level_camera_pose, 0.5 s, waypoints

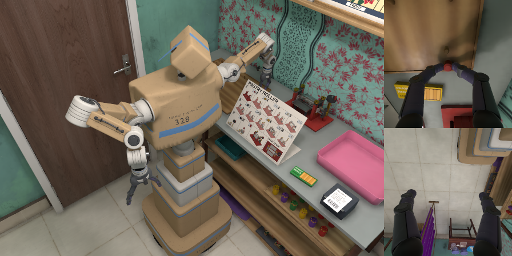R -215 1116 774, 0 100 0, 80 0 60, 126, tips 0 -74 146, 0 74 147. L 460 1315 1733, 0 100 0, 80 0 60, 13, tips 0 15 145, 0 -15 146. Base. Camera 1345, -1 69 72, 100 2 0
R446779443500600500580500560126t500500500i500500500 L615829683500600500580500560013t500500500i500500500 B500500500

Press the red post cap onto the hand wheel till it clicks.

L615821683500600500580500560000t500488495i500518493
